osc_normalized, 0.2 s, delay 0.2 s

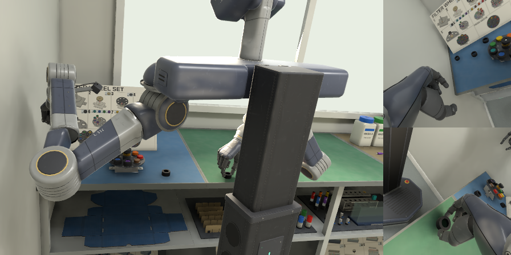R 322 -216 20, 0 0 -100, -16 99 0, 18, tips 16 23 125, 15 69 126, 7 44 74, -10 40 66, -21 39 59. L 373 419 216, 0 1 -100, -100 0 0, 26, tips 15 -18 125, 15 -75 125, 7 -43 74, -10 -40 66, -22 -39 60. Base. Camera -666 556 613, 82 -48 -32, -47 -88 11

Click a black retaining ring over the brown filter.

[0.005, 0.023, 0.112, 0.000, 0.002, -0.042, 0.96, 0.006, 0.057, -0.013, 0.007, -0.054, -0.014, 0.000, 0.000, -0.015, 0.000, 0.002, -0.016, 0.003, -0.002, -0.017, 0.000, 0.000, 0.000, 0.000, 0.000, 0.000, 0.46, 0.000, 0.000, 0.000, 0.000, 0.000, 0.000, 0.000, 0.000, 0.000, 0.000, 0.000, 0.000, 0.000, 0.000, 0.000, 0.000, 0.000, 0.000]
